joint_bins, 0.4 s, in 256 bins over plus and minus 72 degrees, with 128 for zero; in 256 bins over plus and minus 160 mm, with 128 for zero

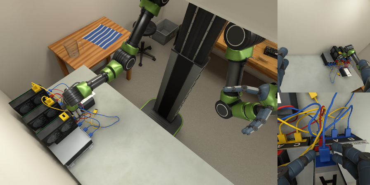R joints 0 32 66 -34 -92 -92, 678 -261 1029, 9 11 -99, -4 99 11, 28, tips 0 -23 145, 12 22 146, -12 23 147. L joints 67 19 137 133 -107 100, 368 352 1466, 81 -50 -29, -40 -85 34, 126, tips 0 75 145, 12 -74 147, -12 -74 147. Torso joints 808. Base. Camera 804 247 1934, -46 -32 -83, -65 76 7

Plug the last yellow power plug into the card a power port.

127 107 171 126 121 118 117 128 115 128 128 141 128 128 141 128 128 128 128 128 128 128 255 128 128 128 128 128 128 128 128 128 128 128 128 128
